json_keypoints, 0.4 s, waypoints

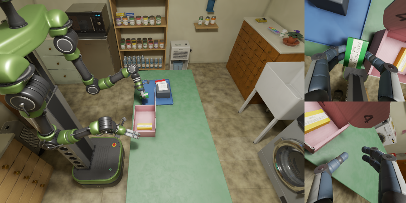R 474 -172 977, 82 -2 -57, 49 -51 71, 32, tips 0 -25 145, 12 24 147, -12 24 146. L 518 211 957, 25 3 -97, 19 -98 2, 40, tips 0 28 145, 12 -28 146, -12 -30 146. Base. Camera 577 -684 1870, 1 67 -74, 100 -2 -1
{"right": {"points": [375.6, -169.0, 1046.0, 461.1, -158.3, 958.5, 486.4, -184.9, 995.6], "thumb": [0.0, -25.4, 145.2], "index": [11.5, 23.6, 146.5], "middle": [-11.5, 24.0, 146.4]}, "left": {"points": [487.7, 207.5, 1072.9, 523.1, 181.3, 957.3, 512.0, 240.3, 956.1], "thumb": [0.0, 28.1, 144.7], "index": [11.5, -27.8, 146.0], "middle": [-11.5, -30.5, 146.2]}, "base": [0.0, 0.0, 0.000]}

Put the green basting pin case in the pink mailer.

{"right": {"points": [376.2, -169.2, 1045.8, 461.7, -158.6, 958.4, 486.9, -185.0, 995.2], "thumb": [0.0, -25.2, 145.0], "index": [11.5, 23.0, 146.7], "middle": [-11.5, 24.1, 146.4]}, "left": {"points": [494.8, 69.0, 1056.7, 516.2, 49.1, 938.1, 509.1, 93.7, 938.0], "thumb": [0.0, 17.6, 141.8], "index": [11.5, -19.0, 144.0], "middle": [-11.5, -19.9, 144.2]}, "base": [-0.1, -0.1, 0.000]}
